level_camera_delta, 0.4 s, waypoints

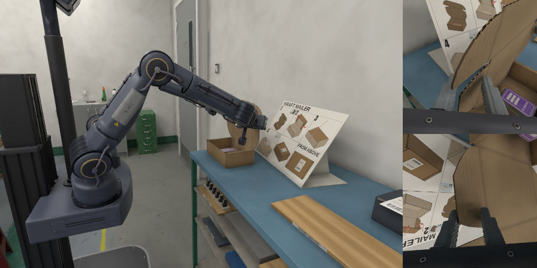R 234 221 930, 43 40 81, -88 0 47, 29. L 147 221 1187, 78 40 -49, -53 0 -85, 32. Base. Camera 406, 0 26 96, 100 0 0

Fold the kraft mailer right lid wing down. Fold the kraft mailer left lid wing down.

R489499503500528500494 L491500495500472500494 B500500500
